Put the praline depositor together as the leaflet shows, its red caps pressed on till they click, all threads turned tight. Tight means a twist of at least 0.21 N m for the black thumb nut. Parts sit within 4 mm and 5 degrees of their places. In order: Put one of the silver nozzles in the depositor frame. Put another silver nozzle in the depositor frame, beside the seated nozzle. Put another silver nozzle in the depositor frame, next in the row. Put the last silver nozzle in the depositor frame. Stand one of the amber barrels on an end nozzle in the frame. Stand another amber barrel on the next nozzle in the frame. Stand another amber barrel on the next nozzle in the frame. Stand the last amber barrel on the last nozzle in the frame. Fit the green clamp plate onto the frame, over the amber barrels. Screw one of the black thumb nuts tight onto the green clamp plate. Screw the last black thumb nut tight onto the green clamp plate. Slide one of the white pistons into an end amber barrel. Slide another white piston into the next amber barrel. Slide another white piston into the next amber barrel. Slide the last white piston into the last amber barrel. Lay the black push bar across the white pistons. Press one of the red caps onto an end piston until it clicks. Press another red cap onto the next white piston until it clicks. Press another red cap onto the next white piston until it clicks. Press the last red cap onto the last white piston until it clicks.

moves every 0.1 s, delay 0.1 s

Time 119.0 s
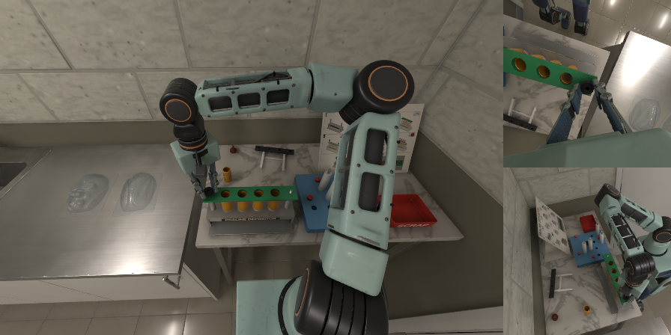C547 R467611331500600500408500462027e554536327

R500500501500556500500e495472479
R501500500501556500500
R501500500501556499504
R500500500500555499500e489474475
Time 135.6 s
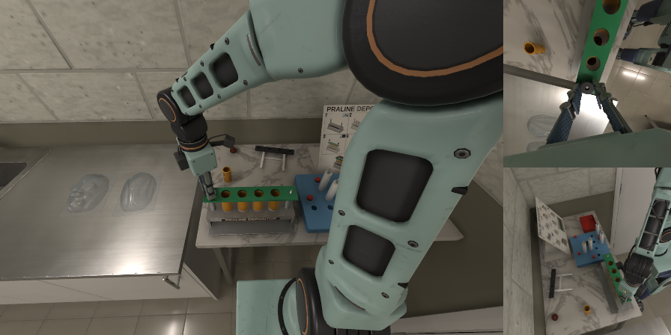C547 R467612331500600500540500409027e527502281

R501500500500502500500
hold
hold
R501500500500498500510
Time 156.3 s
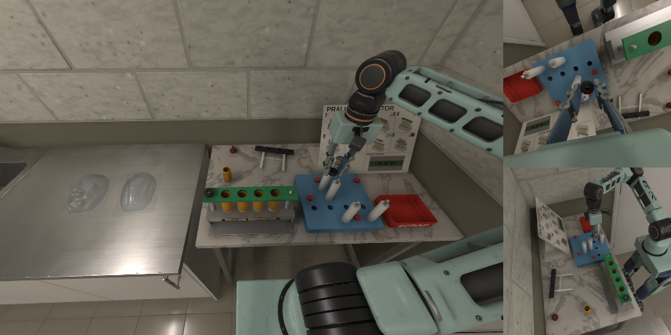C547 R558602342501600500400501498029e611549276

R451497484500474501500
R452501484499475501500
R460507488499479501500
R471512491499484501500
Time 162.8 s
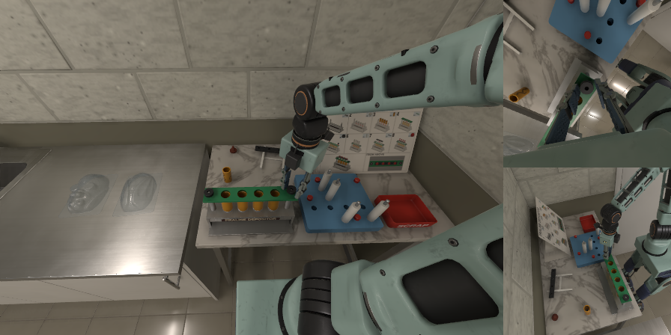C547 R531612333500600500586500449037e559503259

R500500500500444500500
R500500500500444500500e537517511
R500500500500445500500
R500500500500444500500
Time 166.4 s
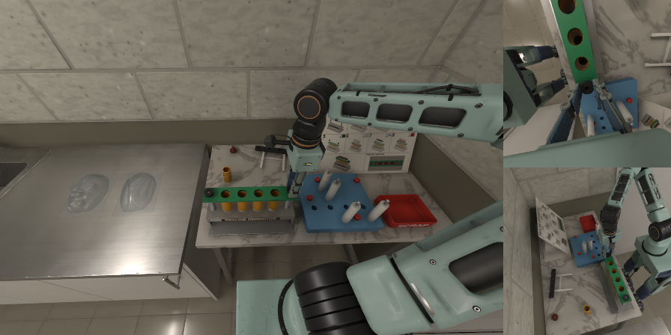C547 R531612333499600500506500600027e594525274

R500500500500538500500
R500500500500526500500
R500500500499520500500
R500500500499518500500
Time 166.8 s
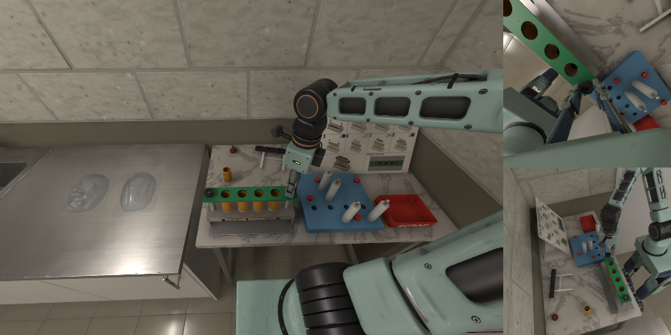C547 R531612333499600500554500584027e586517269

R501500500500519500500
R501500500500521500500
R500500500500534500500
R500500499500547500500
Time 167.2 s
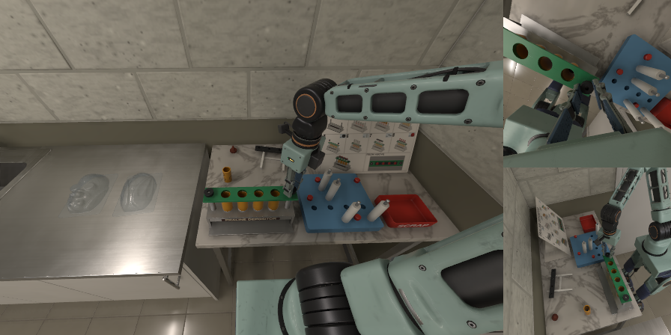C547 R531612333499600500579500562027e579512266

R500500499500554500500
R500500499499556500500
R500500499499556500500
R500500499500552499500
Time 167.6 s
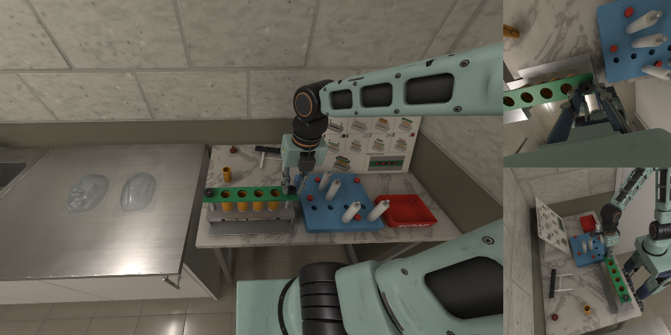C547 R531612333499600500599501486027e563504260

R500500499500540499500
R500500499499526500500
R500500500499520500500
R500500499500518500500
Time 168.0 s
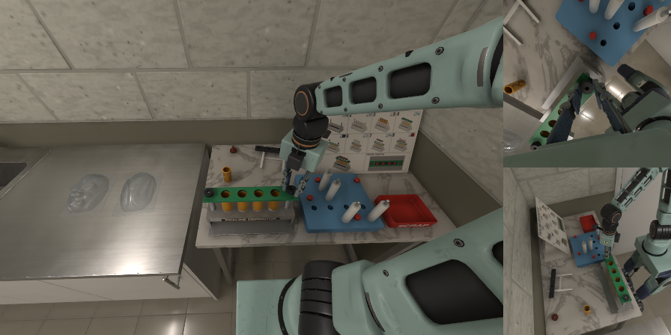C547 R531612333499600500577501436027e555501259

R500500499500518499500
R500500500499521499500
R500500499499534500500
R500500499499548500500e482496498
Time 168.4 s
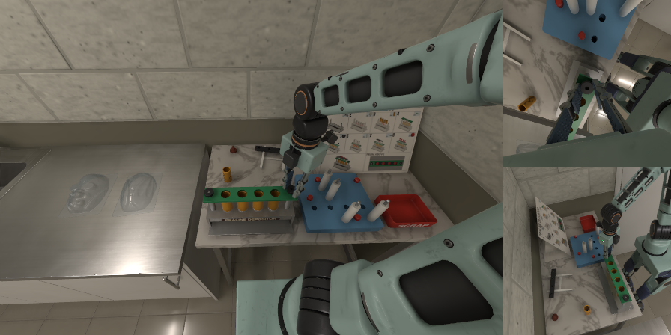C547 R531612333499600500552501415027e551501258

R500500499499555499500
R500500499499552499500
R501500499499539500500
R501500499500527500500
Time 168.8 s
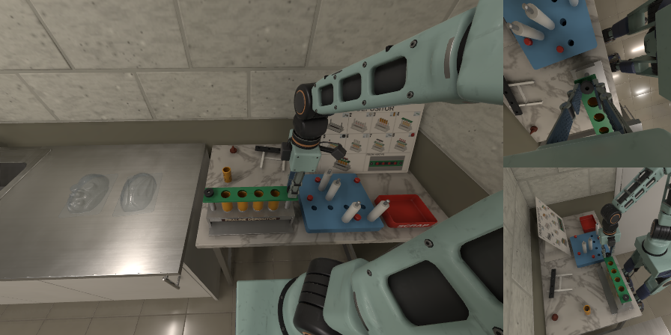C547 R531612333500600500479500402027e546500257

R500500499499520500500
R500500500499519500500
R500500500500518500500
R501500499500517500500
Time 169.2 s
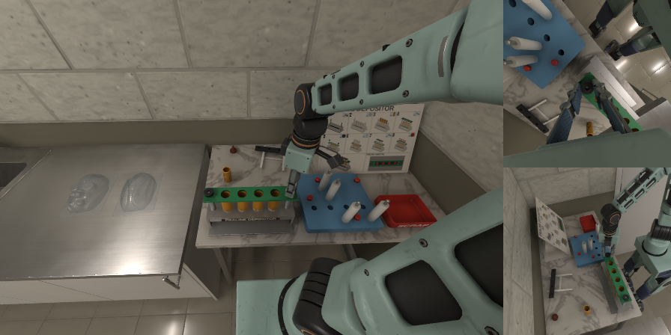C547 R531612333500600500449500414027e545499257

R501500500500510500500
hold
hold
R500500500500499500510
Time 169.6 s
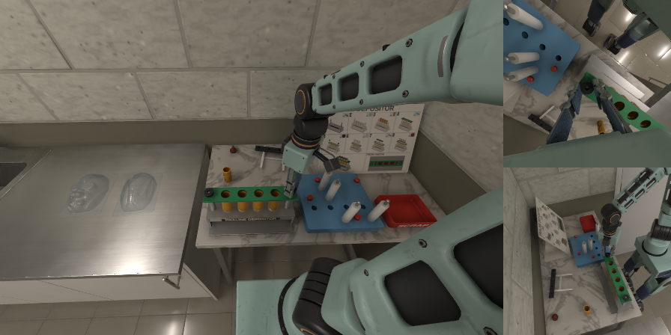C547 R531612333499600500439500421027e545499257

R500500499500494500500
R500500500500476500500
R500500500500457500500
R500500500500447500500
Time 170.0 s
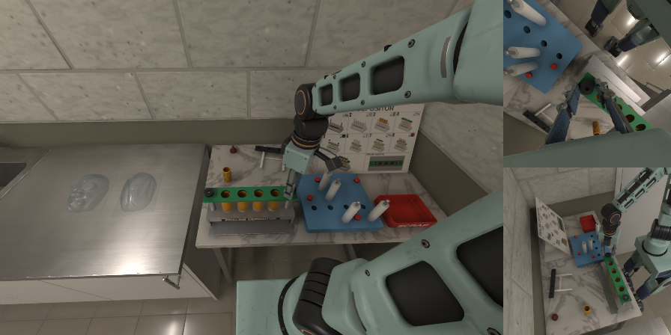C547 R531612333500600500460500408037e548500258

R500500500500444500500e513502502
R500500500500444500500
R500500500500444500500
R500500500500444500500e526507505
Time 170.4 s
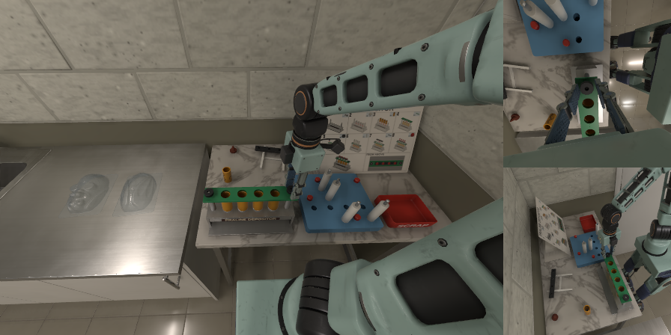C547 R531612333500600500541500409037e556502259

R500500500500444500500
R500500500500445500500
R500500500500444501500
R500500500500445501500
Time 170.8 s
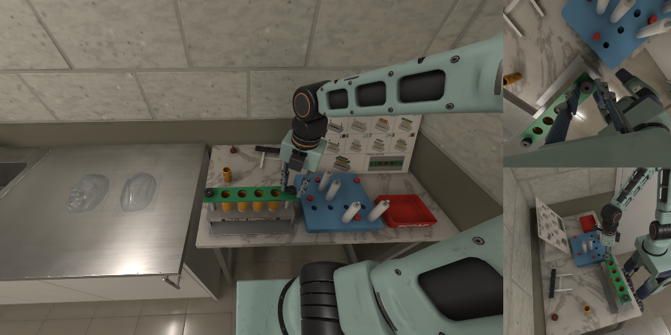C547 R531612333500600500596500470037e571507263

R500500500500444500500
R500500500500445499500
R500500501500445500500
R500500501500444500500
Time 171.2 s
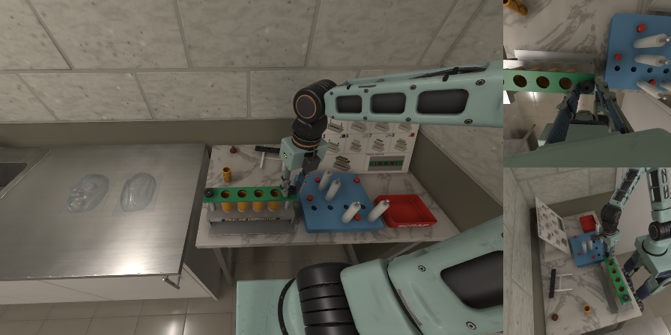C547 R531612333500600500585500553037e588519270

R500500500500445500500
R500500499500444500500
R500500500500445500500
R500500500500446500500
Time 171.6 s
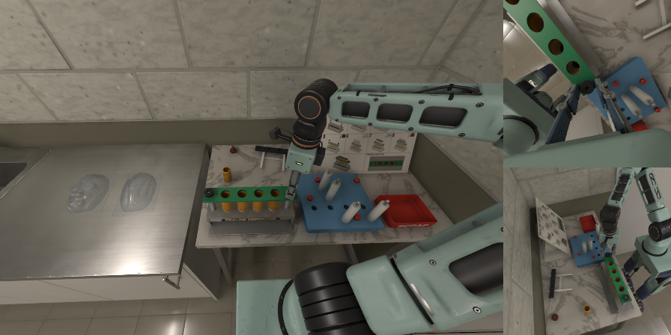C547 R531612333499600500517500599037e600533279

R499500500500445500500
R500500500500444500500
R500500500500444499500
R500500500501444500500e509535522
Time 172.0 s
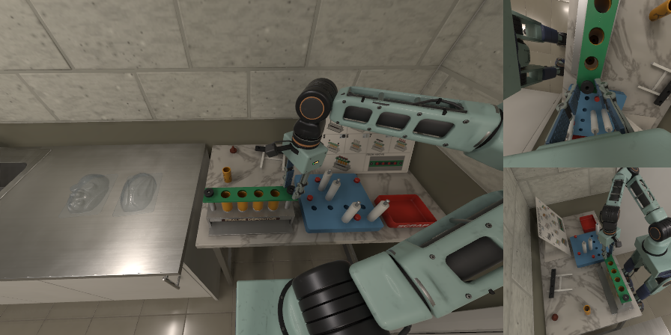C547 R531612333499600500438500579037e606547288

R500500500500444500500
R500501500500445500500e503521514
R499501500500449500500e501512509
R500500499500467499500
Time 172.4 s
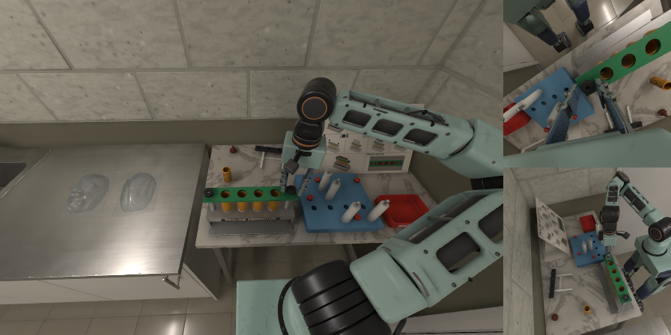C547 R531612333499600500400499506037e609558294

hold
R500500500500499500500
hold
R500500500500500500485
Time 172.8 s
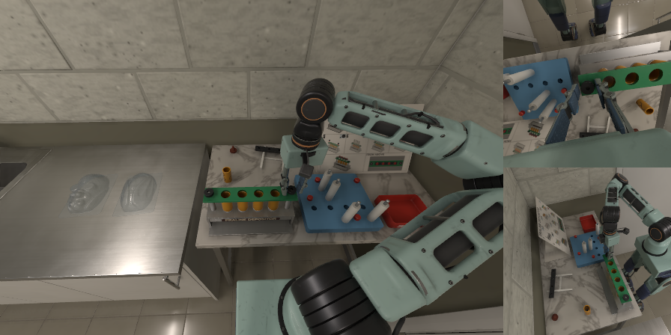C547 R531612333500600500401500487037e609559295

R500500500500501500500
R499500500500506500500
R500500500500524500500
R500500500500543500500
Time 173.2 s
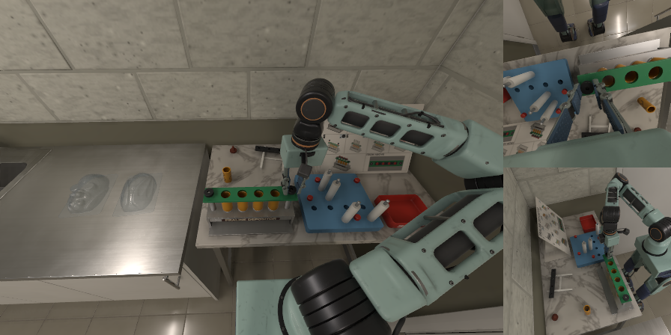C547 R531612333500600500400500503027e608556293

R500500500500554500500
R501500500500555500493e491468479
R501500500500556500504
R501500500500556500500
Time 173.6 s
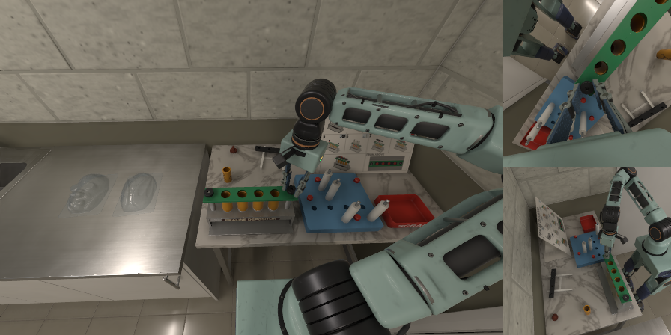C547 R531612333499600500434500575027e605541284

R501500500500556499500
R501500500500556499500
R501500500500555500500e477469480
R501500500499556500500
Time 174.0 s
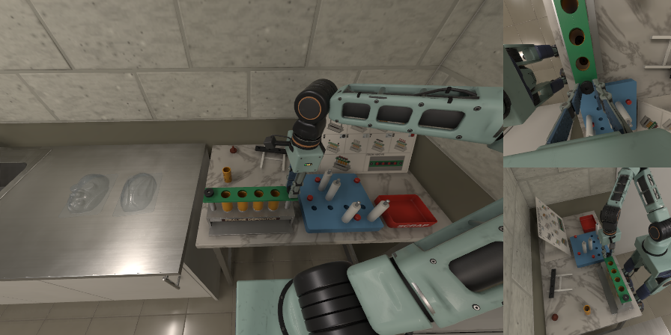C547 R531612333499600500513500599027e596527275

R501500500499556499500
R501500499499555499500
R501500499499555499500
R501500499499556499500
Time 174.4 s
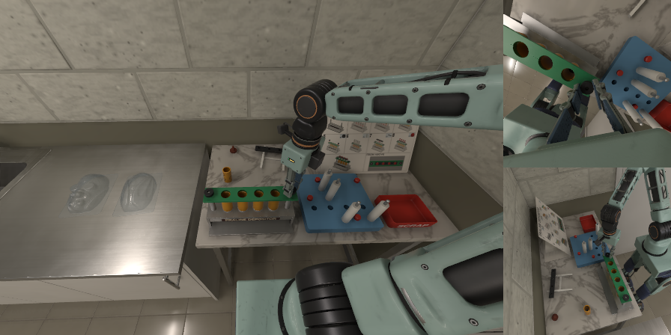C547 R531612333499600500582501557027e581513267

R501500499499556499500
R501500499500556499500
R501500499500556499500
R500500499499556499500
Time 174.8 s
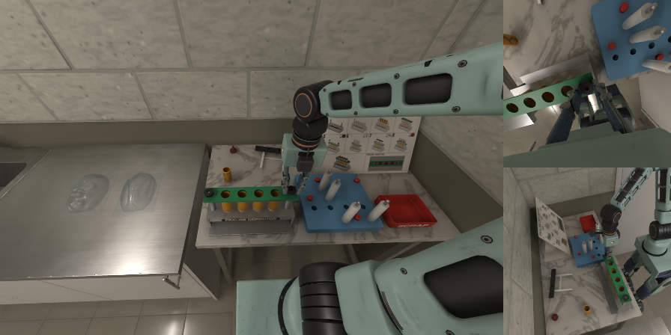C547 R531612333499600500597501475027e564504261

R500500499499555500500
R500500499499555499500
R500500499499556499500
R500500499499556499500
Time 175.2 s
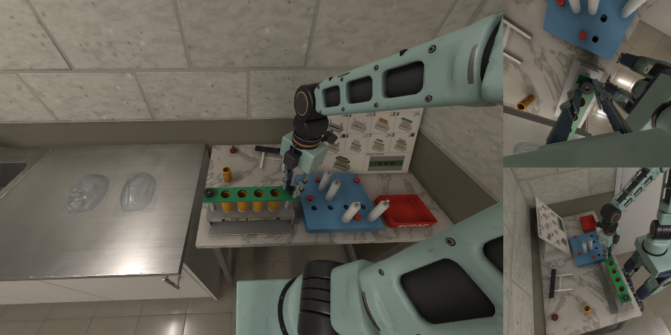C547 R531612333499600500546501411027e552501258

R500500499499556499500e480497498
R500500499499552499500
R500500499499539500500
R500500500499526500500
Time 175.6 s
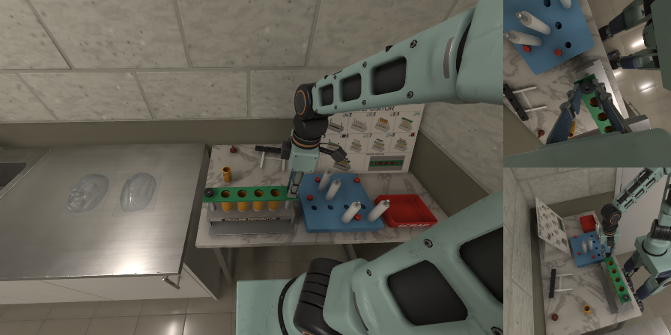C547 R531612333500600500473500404027e547500257

R500500500500520500500
R500500500500518500500
R500500500500518500500
R500500500500517500500
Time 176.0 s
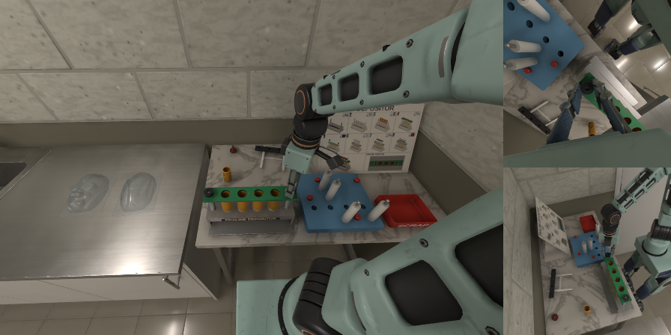C547 R531612333500600500446500416027e546499257

R500500500500510500500
hold
hold
R500500500500499500510
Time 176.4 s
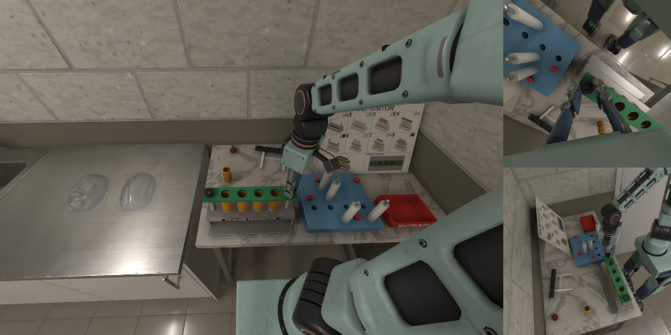C547 R531612333500600500439500421027e545499257

R500500500500494500500
R500500500500476500500
R500500500500457500500
R500500500500448500500
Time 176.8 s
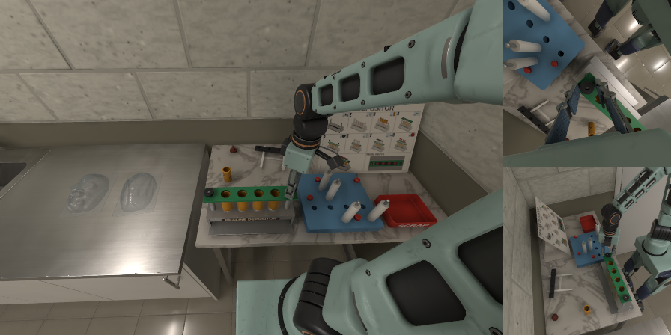C547 R531612333500600500470500405037e548500258

R500500500500446500500e514502503
R500500500500444500500
R500500500500444501500
R500500500499444501500e528508506
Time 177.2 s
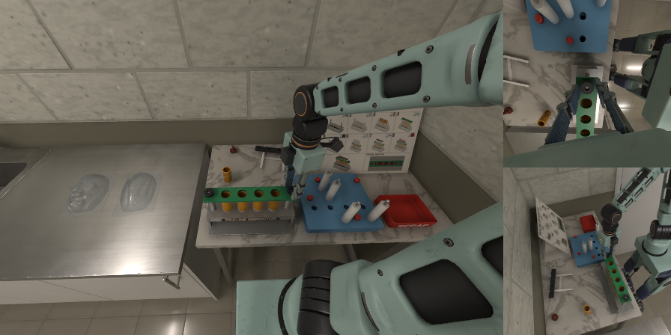C547 R531612333499600500551501414037e557502259

R500500500500445500500
R500500500500444500500
R501500500500444500500
R500500500500445500500
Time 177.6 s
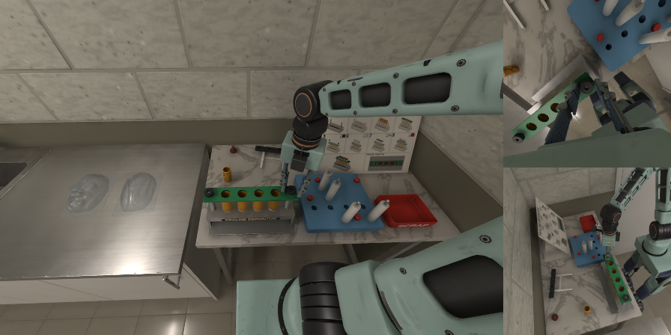C547 R531612333499600500598501481037e572508263

R499500500500445500500
R500500500500445500500
R500500500500445500500
R500500500500445500500
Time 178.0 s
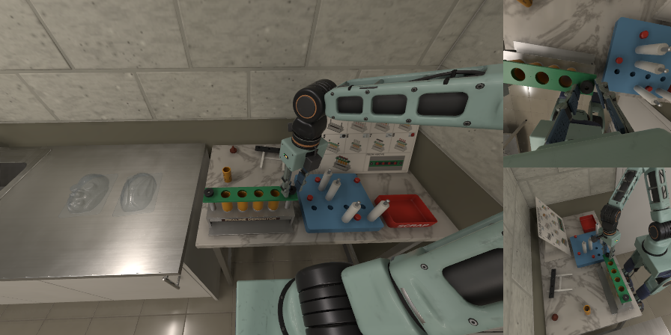C547 R531612333500600500579500561037e589519271

R500500500500445500500
R500500500500445500500
R500500500500445500500
R500500500500444500500
